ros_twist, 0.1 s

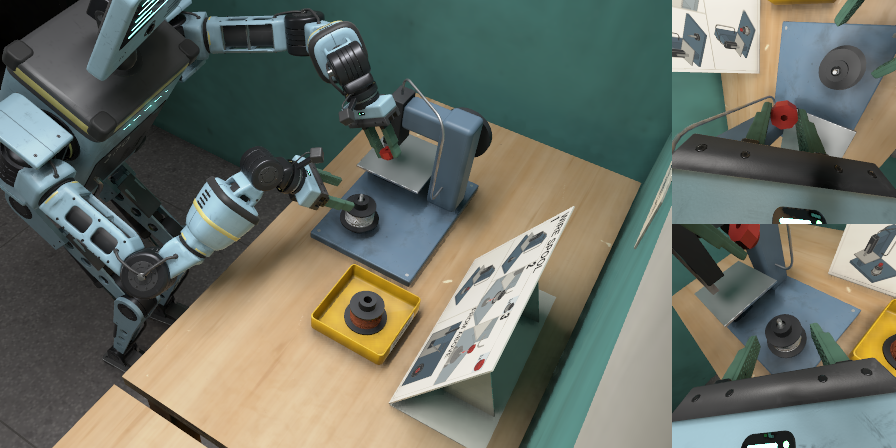R 637 48 143, 60 58 -56, 70 -72 0, 70. L 701 137 221, 53 -6 -85, -83 20 -53, 34. Base. Camera 1027 -905 1164, -26 62 -74, 90 43 4

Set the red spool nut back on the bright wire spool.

right_twist: {linear: {x: -0.075, y: -0.169, z: 0.116}, angular: {x: 0.00, y: 0.00, z: 0.00}}
right_gripper: {position: 0.070}
left_twist: {linear: {x: -0.027, y: -0.070, z: -0.114}, angular: {x: 0.05, y: 0.58, z: 0.06}}
left_gripper: {position: 0.000}
cmd_vel: {linear: {x: 0.000, y: 0.000}, angular: {z: 0.00}}
